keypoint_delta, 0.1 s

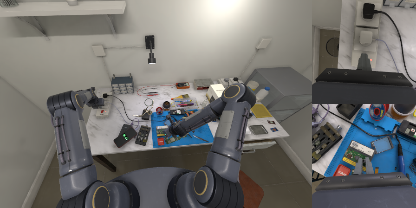R 79 787 407, -27 87 41, 81 -3 59, 9. L -445 739 590, -8 94 33, 99 4 11, 0. Base. Head -6 50. Camera 827, 0 77 64, 100 0 0

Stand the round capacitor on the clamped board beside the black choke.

R500501501503499502496499497 L500500500 B500500500 E499499
